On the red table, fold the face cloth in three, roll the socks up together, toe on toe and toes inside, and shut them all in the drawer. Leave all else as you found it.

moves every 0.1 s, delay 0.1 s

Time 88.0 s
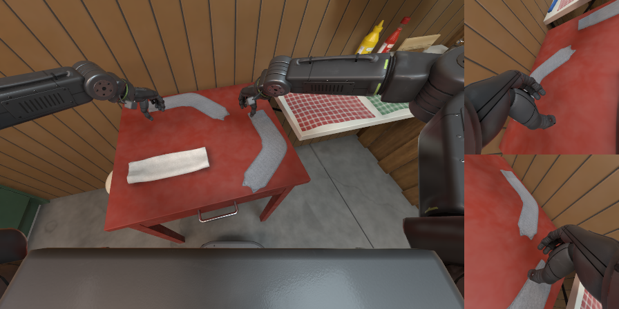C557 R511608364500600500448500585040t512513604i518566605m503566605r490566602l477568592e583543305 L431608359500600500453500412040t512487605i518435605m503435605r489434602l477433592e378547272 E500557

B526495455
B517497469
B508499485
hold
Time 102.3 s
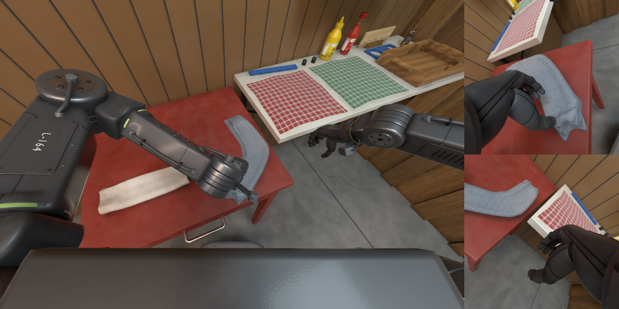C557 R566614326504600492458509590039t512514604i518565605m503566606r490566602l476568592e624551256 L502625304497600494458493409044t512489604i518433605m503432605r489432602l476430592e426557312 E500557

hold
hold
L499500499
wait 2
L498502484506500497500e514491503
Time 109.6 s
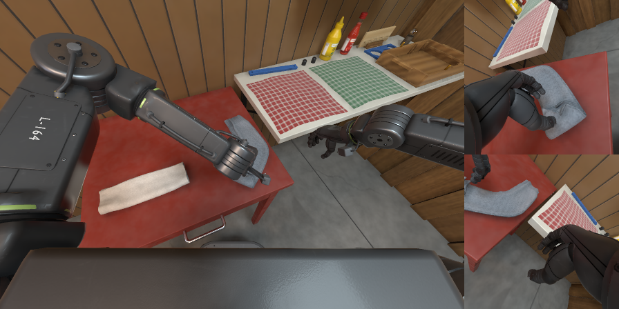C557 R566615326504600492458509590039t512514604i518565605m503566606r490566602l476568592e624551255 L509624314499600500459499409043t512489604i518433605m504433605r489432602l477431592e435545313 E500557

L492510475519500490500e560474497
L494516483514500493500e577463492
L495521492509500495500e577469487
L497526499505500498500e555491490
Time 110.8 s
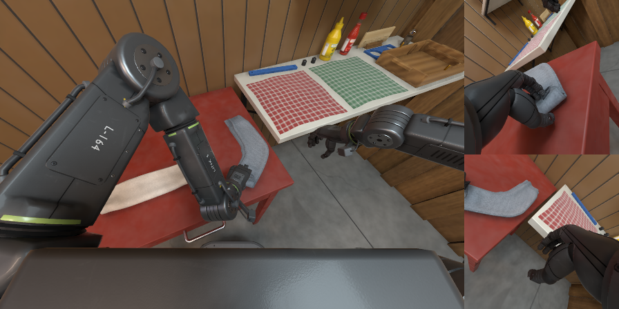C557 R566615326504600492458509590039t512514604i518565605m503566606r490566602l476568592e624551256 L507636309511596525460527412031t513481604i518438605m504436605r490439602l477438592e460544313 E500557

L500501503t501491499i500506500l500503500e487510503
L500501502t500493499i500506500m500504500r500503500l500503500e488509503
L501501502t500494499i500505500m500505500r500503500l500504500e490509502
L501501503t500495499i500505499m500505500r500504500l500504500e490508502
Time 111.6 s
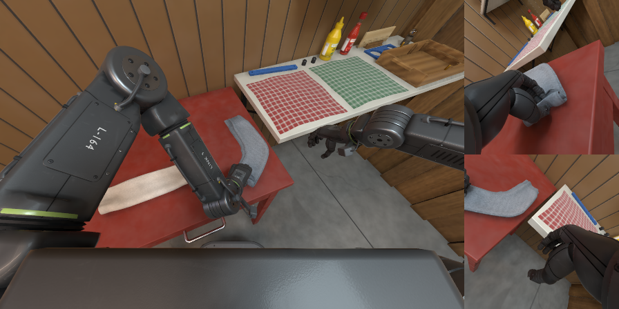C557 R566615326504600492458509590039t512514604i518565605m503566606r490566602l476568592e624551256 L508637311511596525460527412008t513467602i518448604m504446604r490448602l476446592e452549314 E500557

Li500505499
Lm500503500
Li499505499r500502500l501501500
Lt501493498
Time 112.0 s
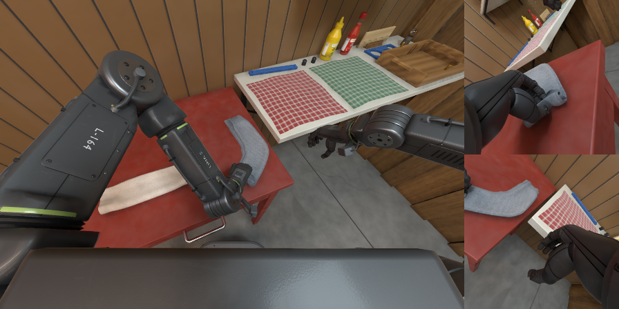C557 R566615326504600492458509590039t512514604i518565605m503566606r490566602l476568592e624551256 L508637311511596525460527412006t513467602i518449604m504448604r489450603l476449592e450551314 E500557

L499499500i500506498m500503499l500501500
L501488503496499502500r500502499l500502500e487492501
L502476506491499504500t500492497m500504499e478481500
L504468511487500506500e474473498
L506467515484500507500i499506498r500501500e474472497
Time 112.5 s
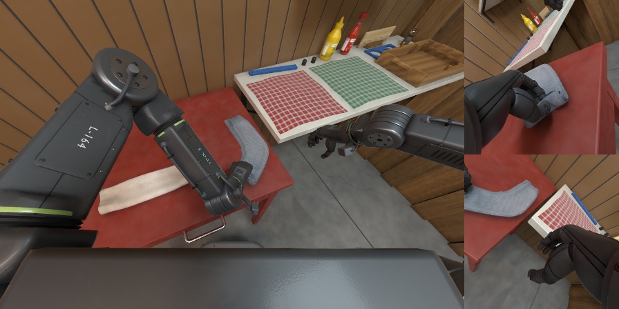C557 R566615326504600492458509590039t512514604i518565605m503566606r490566602l476568592e624551256 L509635312509597522460523411005t514467602i518450604m504450604r489452602l477451592e447549314 E500557

L509473519481500508500r500501500e478479497
L511480522480500509500e484488498
L512490524479500509500e490499500
L512498525478500508500i500507498e498508501
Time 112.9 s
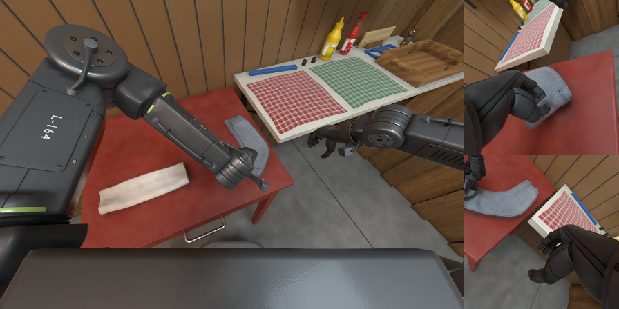C557 R566615326504600492458509590039t512514604i518565605m503566606r490566602l476568592e624551256 L511626317499600503459502409004t514467602i517450604m503450604r489453602l477452592e440542313 E500557

L512506526478500508500e506513502
L512511526478500508500r500501500e516514502
L512517527479500509500t501491497l500501500
L512519526480500508500
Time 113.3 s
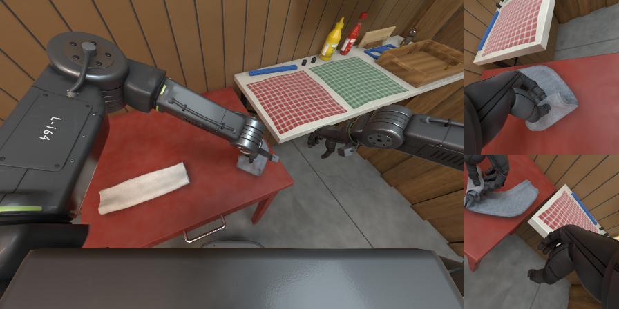C557 R566615326504600492458509590039t512514604i518565605m503566606r490566602l476568592e624551256 L514627325489597479461476411004t513467603i517450604m503450604r489453602l477452592e442545314 E500557

L510515520486500505500
L506508513m500503499
L503502507497501501500t500495498i500504499m500501500r500499500l500498500
L501500504t499502500i500499500m500498500r500495500l500495500
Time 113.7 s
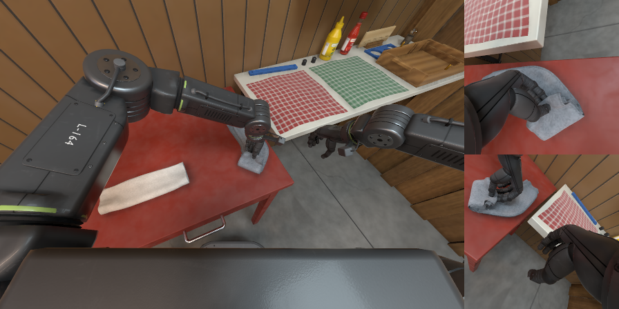C557 R566615326504600492458509590039t512514604i518565605m503566606r490566602l476568592e624551255 L517632331482591462463458417004t514467603i518450605m503451604r489454602l477453592e448551314 E500557

L501499503500500500500t499510502i500494501m500493501r500490500l500494500
L501499503t499508502i500496501m500496501r500493500l500495500
L501499503t499512501i500492500m500492500r500491500l500491500
L501498503501500499500t500503500i500498500m500498500r500498500l500495500
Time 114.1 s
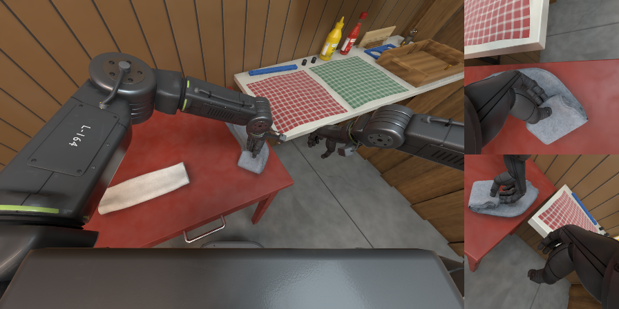C557 R566615326504600492458509590039t512514604i518565605m503566606r490566602l476568592e624551255 L518632333482590461463457418016t513474604i518446605m503446605r489446602l477447592e449551314 E500557

L500492502506500498500t500506500i500494500m500494500r500494500l500492500
L499485500511500495500t500501500i500498500m500499500r500498500l500497499
L498480498514500494500t500507500i500493500m500493500r500493500l500493499
L498478497516500493500t500502500i500499500m500499500r500499500l500499500
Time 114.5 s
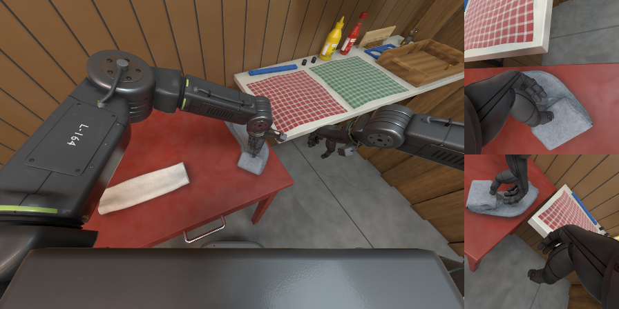C557 R566615326504600492458509590039t512514604i518565605m503566606r490566602l476568592e624551255 L519630334484592466462462416028t512481605i518440605m503440605r489440602l477438592e449550314 E500557

L498478496516500492500t500506500i500494500m500494500r500494500l500495500e489478498
L498478496516500492500t500506500i500495500m500495500r500495500l500495500
L499484497r500495500l500495500
L499491498506500497500
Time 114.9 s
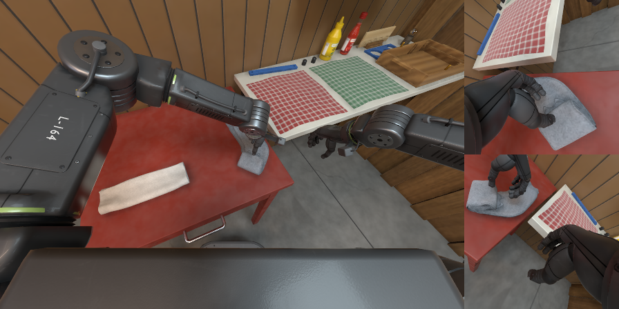C557 R566615326504600492458509590039t512514604i518565605m503566606r490566602l476568592e624551255 L519624334491598483460481410039t512486605i518434605m503435605r489434602l477433592e445543314 E500557

hold
hold
hold
hold
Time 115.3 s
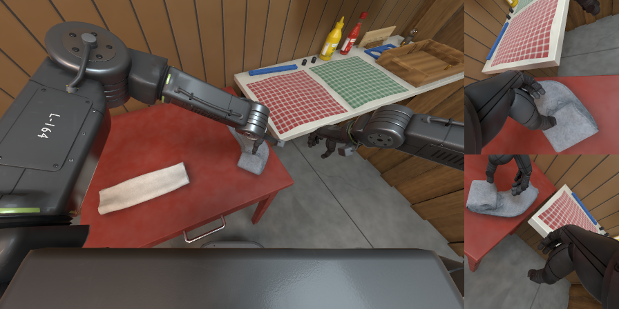C557 R566615326504600492458509590039t512514604i518565605m503566606r490566602l476568592e624551255 L519622334494599488460486410044t512489605i518433605m503433605r489432602l477430592e443541313 E500557

L495501490507501497500e490508501
L491502482514502494500i500499500m500499500r500499500l500499500e483515501
L488504475519502491500e479521501
L487504472521502489500
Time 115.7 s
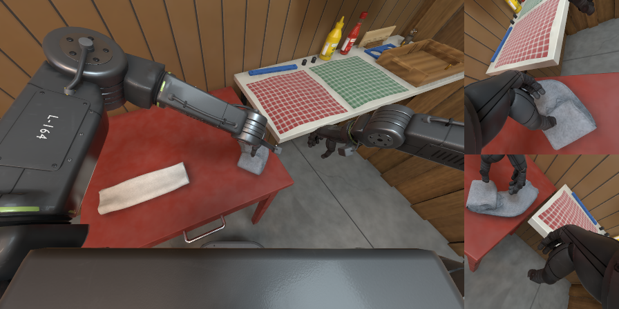C557 R566614326504600492458509590039t512514604i518565605m503566606r490566602l476568592e624550255 L517622331497600496458495409045t512489605i518432605m503432605r489432602l477430592e441542313 E500557

L488504471522502488500
L488505471522502488500
L490507474520502489500
L491510478517502490500e492533499
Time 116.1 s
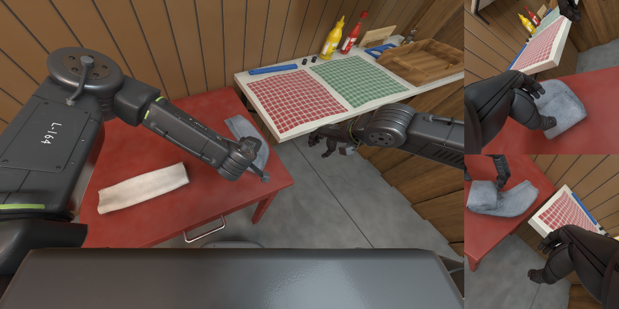C557 R566614326504600492458509590039t512514604i518565605m503566606r490566602l476568592e624551255 L514623324509598520457521412045t512489605i518432605m503432605r489431602l477429592e435549314 E500557

L494516485513501493500e494539497
L496521491509501495500
L499527496
L500528500t500498500i500502500m500502500r500502500l500503500e499530495
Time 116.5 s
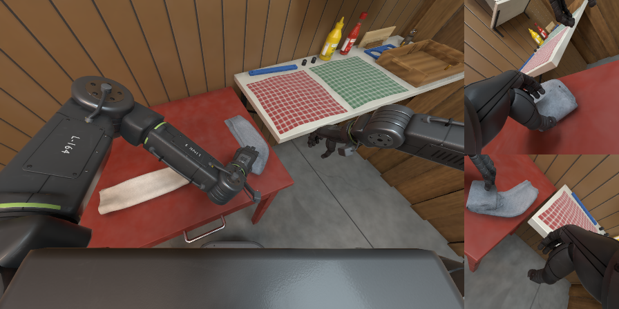C557 R566615326504600492458509590039t512514604i518565605m503566606r490566602l476568592e624551256 L513629320516593533458537417045t512489605i518432605m503432605r489431602l477429592e433561313 E500557

L501522502t501495500m500501500e499523496
L501513503t500498500i500502500m500502500l500502500
L501506503t500499500m500501500r500506500l500505500
L501502503t500494499i500504500m500503500r500506500l500506500
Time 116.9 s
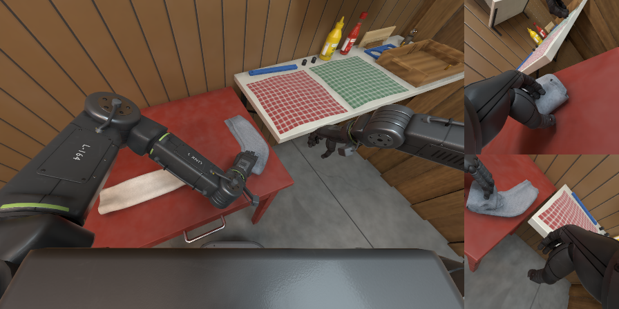C557 R566614326504600492458509590039t512514604i518565605m503566606r490566602l476568592e624551256 L513635321517593534458538417040t512486605i518434605m503433605r489433602l476432592e433569312 E500557

L501503504t501489498i500506499m500503499r500505500
L501503504i500506499m500503499r500503500
L501501503t501489498i500507499m500505499r500503500l500503500
L501500503t501491498i500506499m500505500r500503500
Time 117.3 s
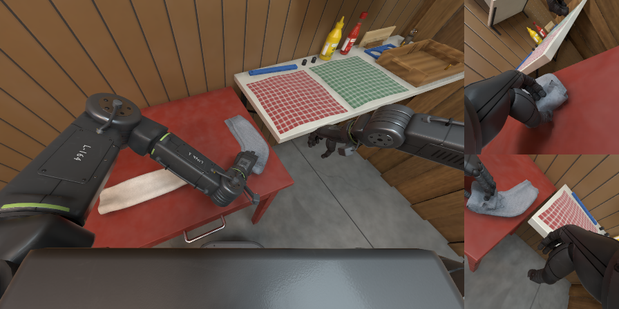C557 R566614326504600492458509590039t512514604i518565605m503566606r490566602l476568592e624551255 L514636322517593534458538417026t513477603i518440605m503437604r489440602l476438592e433569312 E500557

L501500503t500492498i500506499m500505500r500504500l500504500
L501501503t500494499i500505499m500504500r500504500l501504500e498506498
L501501503i500505500m500504500r500504500l501504500
L501501503t500496500
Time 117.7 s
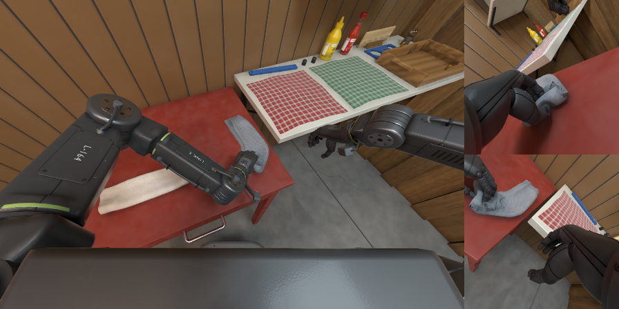C557 R566614326504600492458509590039t512514604i518565605m503566606r490566602l476568592e624551256 L514636323517593534458538417011t513468601i518446604m503443604r489444602l477443592e433570312 E500557

L501501503t500496499i500505499m500503499r500503500l500503500
L501502503t500495499i499505499m500503500r500503500l500503500
Lm500503500r500504500l500503500
Lt501494498i500505499m500503500
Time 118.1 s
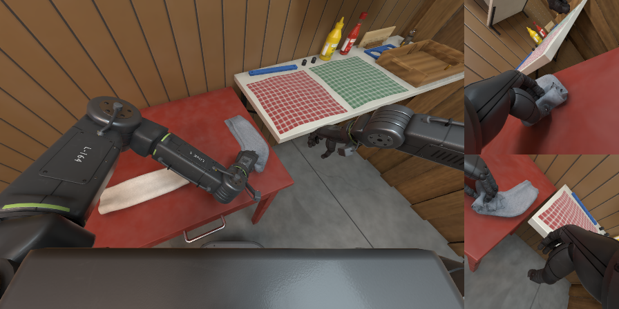C557 R566615326504600492458509590039t512514604i518565605m503566606r490566602l476568592e624551256 L515637325517593534458538417008t513467602i517448604m503446604r489448602l477447592e433571312 E500557

Lm500503500r500503500l500502500
Li500505499
Lt501493498
L500499500499499500500i500506499m500503499l500501500
L501489502495495502500r500502499l500501500
L502479505490491504500t500492497m500503499r500503499l500502500
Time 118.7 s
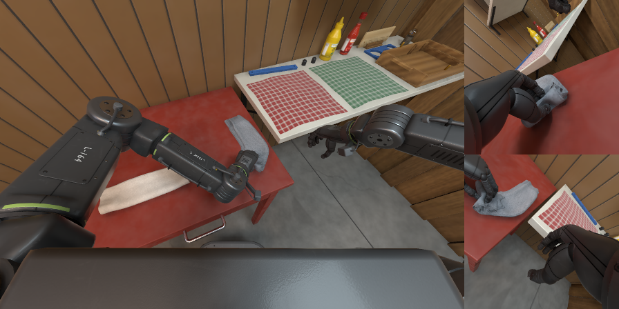C557 R566615326504600492458509590039t512514604i518565605m503566606r490566602l476568592e624551256 L515636325517593534459538417006t514467602i518449605m503448604r489450603l477449592e433571312 E500557

L504472508485488506500i499506498m500503499
L505471510483487507500e512473506
L506475511482487506500e515475505
L507480514482487506500t501491497i500506498e516472505
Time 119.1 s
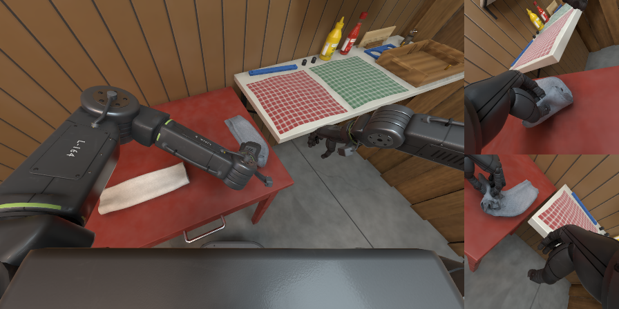C557 R566615326504600492458509590039t512514604i518565605m503566606r490566602l476568592e624551256 L516629327507598521468522408006t513467602i517450605m503449604r489452602l477451592e435566313 E500557

L507485516482487505500e519471504
L506489518481487504500m501503499e520471503
L504494519481487503500r501502500l500501500e518476502
L502498520482486502500i499507498e515486501
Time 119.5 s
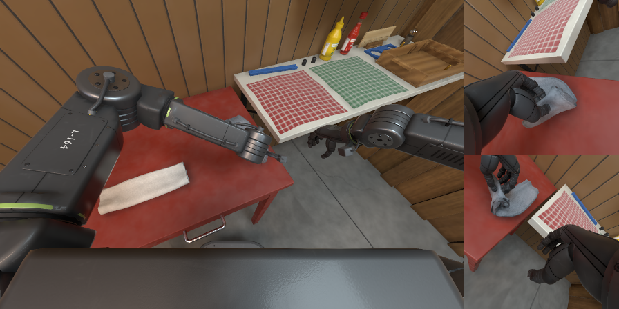C557 R566615326504600492458509590039t512514604i518565605m503566606r490566602l476568592e624551256 L518625332500600501481501402005t513467603i518450605m504449604r489452602l477451592e441557314 E500557

L500502521482486501500e512495501
L499505522482485501500e512505500
L498508523482486500500
L497511524482486500500t501490497
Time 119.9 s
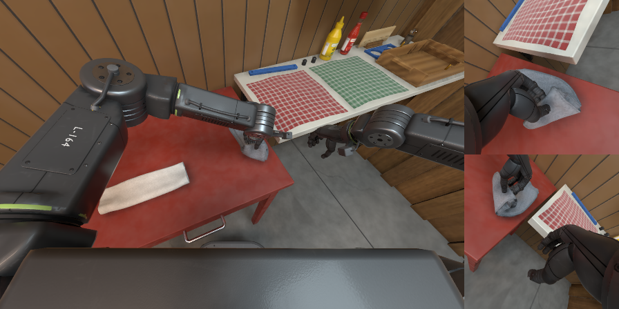C557 R566614326504600492458509590039t512514604i518565605m503566606r490566602l476568592e624551255 L518626338500598481497481402005t513467603i517450605m504450604r490453602l477452592e445553314 E500557

L496514525482486499500
L495516524483487499500m500503500
L495512519488491499500i500507498r500502500l500501500
L497506512493495499500
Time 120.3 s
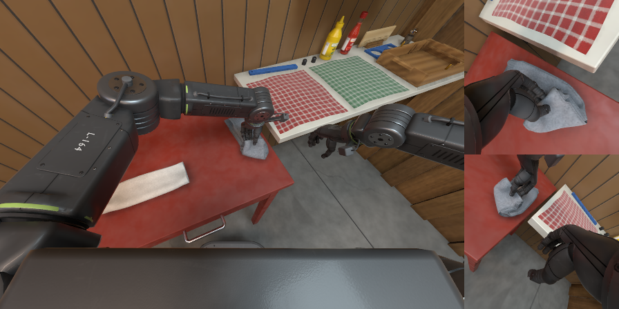C557 R566614326504600492458509590039t512514604i518565605m503566606r490566602l476568592e624551255 L518630346504592462511462408005t512467603i517450605m504450605r490453602l477452592e448559314 E500557

L498501507t501493497i500505498m500502499r500499500l500499500
L498499505t501501500i500500499m500499500r500496500l500495500
L498499504t500509501i500494500m500494500r500491500l499491500
L498499504t500506501i500496501m499497501r500494500l500494500
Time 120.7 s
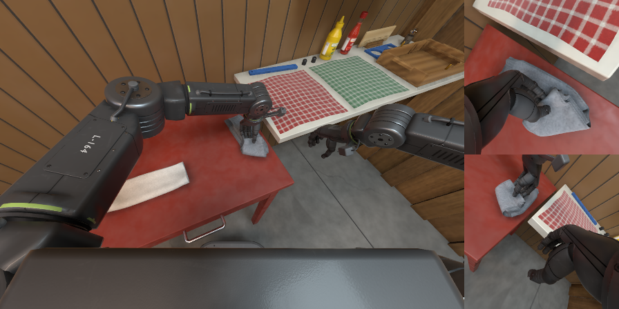C557 R566614326504600492458509590039t512514604i518565605m503566606r490566602l476568592e624551255 L517631349506591458513458410008t513469604i517450605m504449605r490451603l477450592e450561314 E500557

L498499504t500512501i500492501m499493501r500492500l500492500
L498498503502500500500t500504500i500497500m500498500r500497500l501496500
L499492501506500501500t500507500i500493500m500493500r500493500l500492500
L499485499511500502500t500501500i500499500m500499500r500498500l500498500
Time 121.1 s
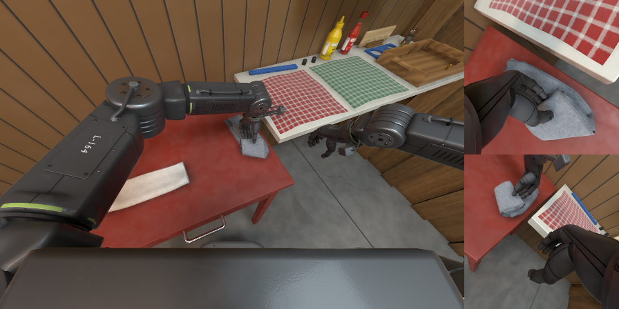C557 R566614326504600492458509590039t512514604i518565605m503566606r490566602l476568592e624551255 L517630350506591459513458410024t513479604i517443605m503443605r490443603l477441592e451561313 E500557

L499480498515500502500t500506500i500494500m500494500r500494500l500494500e497478502
L499478497518500502500t500502500i500499500m500498500r500498500l500498500e497472502
L500477497518500502500t500507500i500493500m500493500r500493499l500493500e500473501
L500478496517500502500t500506500i500494500m500494500l500494500e501476500
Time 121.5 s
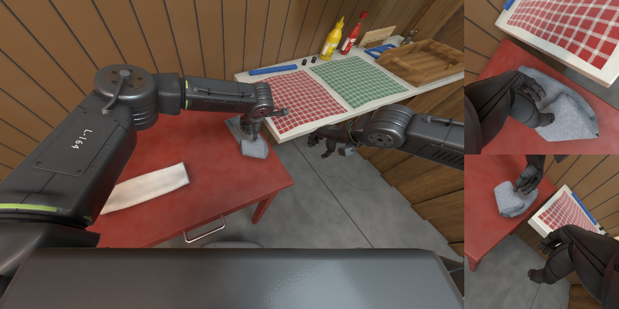C557 R566614326504600492458509590039t512514604i518565605m503566606r490566602l476568592e624551255 L517625350504597474514474404033t512483604i517438605m503438606r490437603l477436592e449556314 E500557

L499484497512500502500
L499491498507500501500r500498500
hold
hold
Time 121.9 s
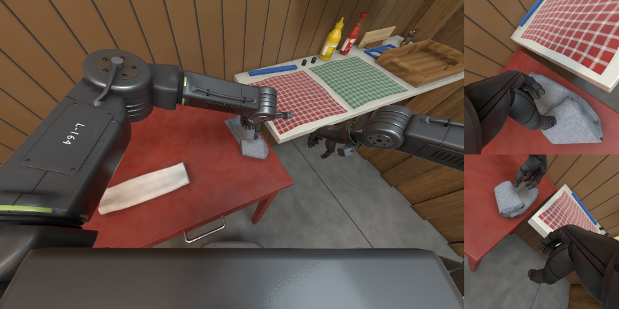C557 R566615326504600492458509590039t512514604i518565605m503566606r490566602l476568592e624551256 L517621350502599487514487402044t512489604i517432605m503432606r490432602l477430592e449550314 E500557

hold
hold
L500500491506504500500
L501502484513508500500t500501500i500499500m500499500r500499500l500499500
L501503478517512500500
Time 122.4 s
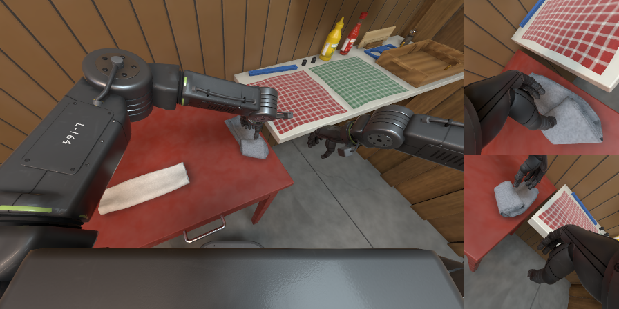C557 R566615326504600492458509590039t512514604i518565605m503566606r490566602l476568592e624551255 L517621350502599488514488402044t512489604i517432605m503432606r489432602l477430592e449550314 E500557

L501504475519513499500t500501500i500499500r500499500
L501504474519514499500t500501500r500499500
L501504474520514499500t500501500i500499500m500499500r500499500l500499500
L501505475519514499500e503500500
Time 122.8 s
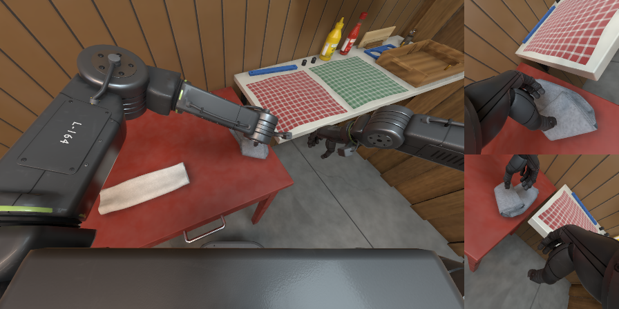C557 R566615326504600492458509590039t512514604i518565605m503566606r490566602l476568592e624551256 L518622344502600508500508400046t512490604i517431605m503431606r489431602l477429592e447549314 E500557

L502505475519513499500t500501500i500499500m500499500r500499500e506502500
L502508478517512499500e508505500
L502511482514510499500
L501517489510507499500
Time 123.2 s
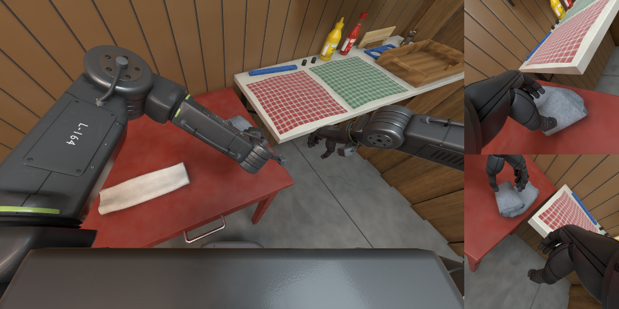C557 R566615326504600492458509590039t512514604i518565605m503566606r490566602l476568592e624551256 L518624337505596528486529405048t512491605i518430605m503430606r489430602l477428592e449549314 E500557

L501522494506505499500
L500526499
L500528502502501500500t500498500i500502500m500502500r500502500l500502500
L500521503t501495500
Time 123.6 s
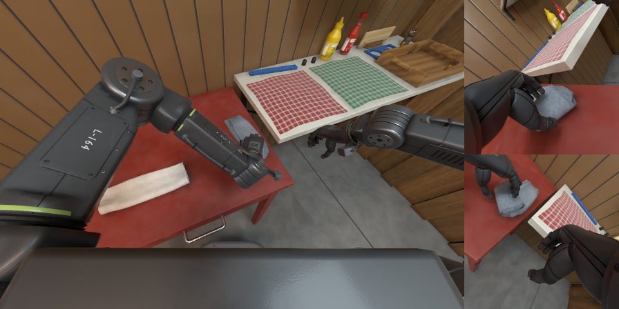C557 R566615326504600492458509590039t512514604i518565605m503566606r490566602l476568592e624551256 L519630335508593536480537409048t512491605i518430605m503430606r489430602l477428592e451554314 E500557

L500513503t500498500m500502500
L500505503t500499500i500501500r500506500l500505500
L500502503t500494499i500504499m500503499r500507500l500506500
L500502504t501489498i500507499m500504499
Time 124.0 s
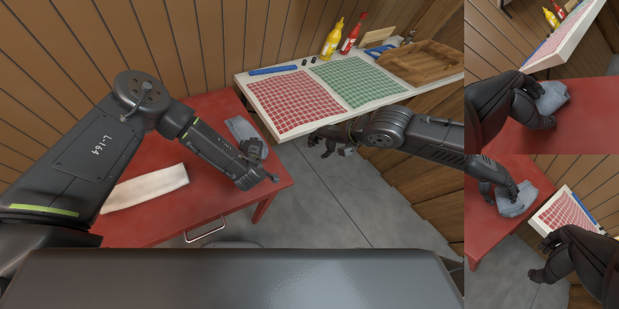C557 R566615326504600492458509590039t512514604i518565605m503566606r490566602l476568592e624551256 L519635336508593537480538410043t513488604i517432605m503432606r489433602l477431592e452559314 E500557

L500502504t501490499r500503500l500503500
L500501503t501489498i500507499m500505499r500503500l500504500
L500501502t500490499i500507500m500505500r500504500l500504500
L500501503t500492499i500506500m500505500r500504500l500504500e496505500
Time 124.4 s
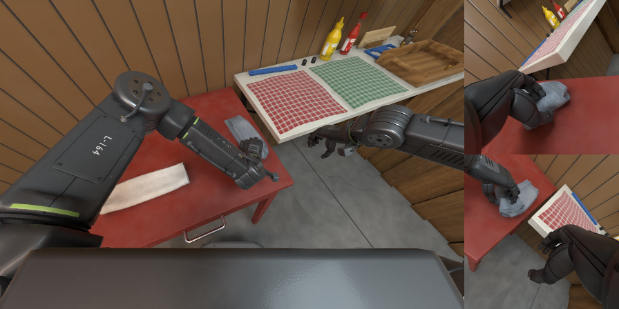C557 R566615326504600492458509590039t512514604i518565605m503566606r490566602l476568592e624551256 L520636337508593537480538410026t514477603i517439604m503437604r489439602l476437592e452559314 E500557

L500502503t500494499i500506500m500505500r500504500l500504500e494508500
L500502503t500494499i500506499m500505500r500505500l500505500
L500502503i500506499m500505500r500505500
L500502503t500494499i500506499m500505500r500504500l501504500e495506500
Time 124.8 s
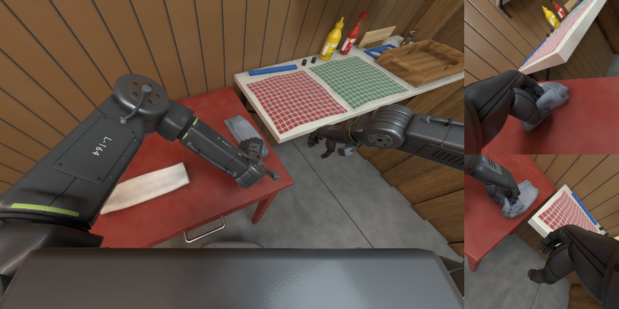C557 R566615326504600492458509590039t512514604i518565605m503566606r490566602l476568592e624551256 L520636339508593537480538410014t513469602i518445605m503442604r489444602l476443592e451561314 E500557

L500503504t501494498m501505499r500504500e496509499
L500503504t501494498i500506499r500504500l500503500e497509499
L500504503t501494498m500505500l500503500
L500504502i500506499m500504500
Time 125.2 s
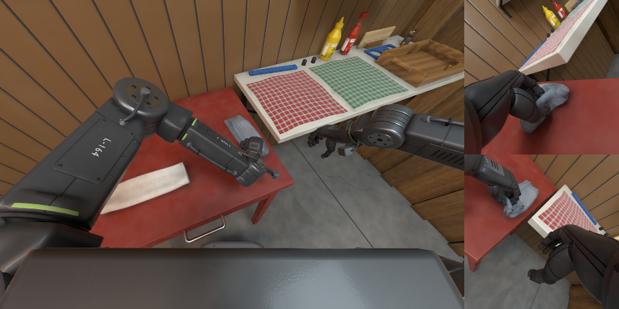C557 R566615326504600492458509590039t512514604i518565605m503566606r490566602l476568592e624551256 L520636340508592538480538410008t513467602i518447604m504446604r489449602l477447592e450563314 E500557

L500502502498499500500t500493498r500502500
L500492504494495501500m500504499r500502500l500501500
L500481507488490501500t501492497i499506498r500502500l500501500
L499474510484487501500t501492497r500502500l500502500
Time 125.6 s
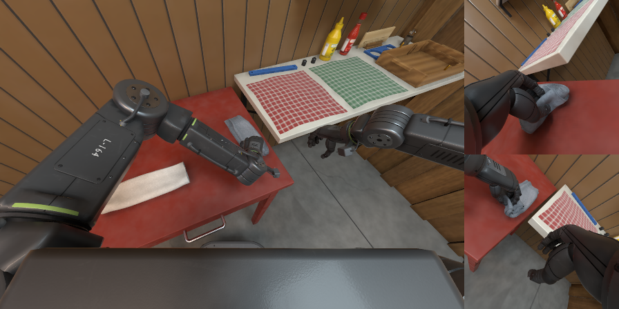C557 R566615326504600492458509590039t512514604i518565605m503566606r490566602l476568592e624551256 L520636341507593536481537409007t513468603i518449605m503448604r489451602l477449592e450563314 E500557

L498471510482485501500t501492497m500503500r500502500e499477502
Re500500501 L495475511481485501500e502474502
Re500500501 L493479512481485501500t501492497e503474500
Re500499501 L492485514481485500500t501491497i500506498r500502500l500501500e502480500
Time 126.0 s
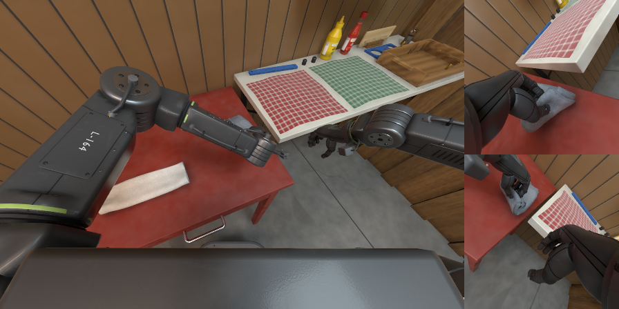C557 R566614326504600492458509590039t512514604i518565605m503566606r490566602l476568592e624551255 L520628343501598519495519402005t513467602i517450604m503450604r489452602l477451592e449556314 E500557

L491490516481485499500m500502499e503483499
Re500499501 L491495517481485497500e503489499
L491498519482484496500m500503499e504497500
L491501520482484496500e504505500
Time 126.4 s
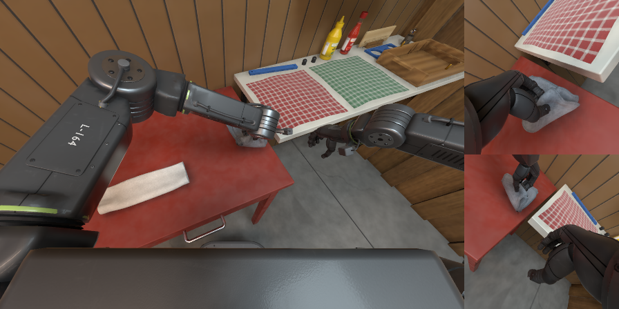C557 R566614326504600492458509590039t512514604i518565605m503566606r490566602l476568592e624551255 L517624348500600498511498401005t513467603i517450604m503450604r489453603l477452592e450550314 E500557

L490505521483484496500e504512500
L489508522483484495500e505517500
L488510524483484495500
L487513524483484494500i500506498
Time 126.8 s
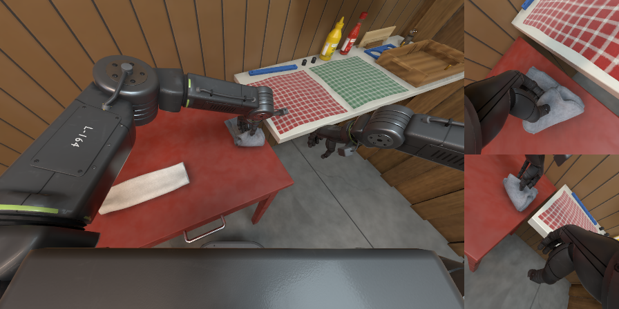C557 R566615326504600492458509590039t512514604i518565605m503566606r490566602l476568592e624551255 L515626354507598480528478407004t513467603i517450604m503451604r489453603l477452592e451553314 E500557

L486514523484485493500
L488511517488489495500e507523497
L491506511e504518497
L495502506t501494498i500504499m501501500r500499500l500499500
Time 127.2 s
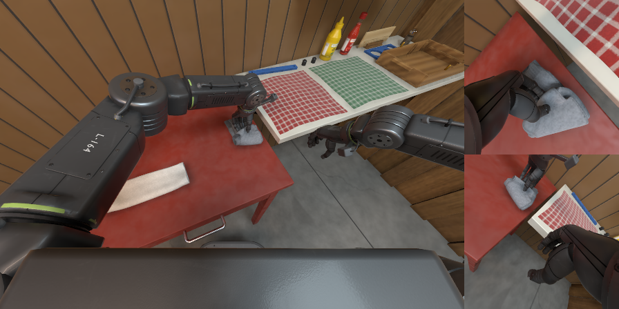C557 R566615326504600492458509590039t512514604i518565605m503566606r490566602l476568592e624551255 L511630361518592464541460418004t513467603i517450604m503451604r489453603l477452592e453560313 E500557

L496499504t500502500i500499500m500497500r500495500l500495500
L497499503t500509502i500494501m500493501r501493499l499491500
L497498503i500496501m500496501l500494500
L497499503t500512501i500492500m500493500r500492500l500491500
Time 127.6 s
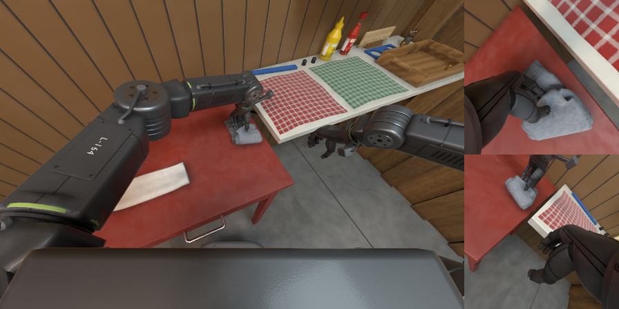C557 R566615326504600492458509590039t512514604i518565605m503566606r490566602l476568592e624551255 L510631363519591462542458420011t513471603i518448605m503448605r489449602l477447592e454563313 E500557

L497497503502500500500t500504500i500498500m500498500r500497500l501497500
L498492501506500502500t500506500i500494500m500494500r500493500l500493500e498491501
L499485499510500505500t500501500i500498500m500498500r500497500l500498500e498478501
L500480497514500507500t500507500i500493500m500493500r500492500l500493500
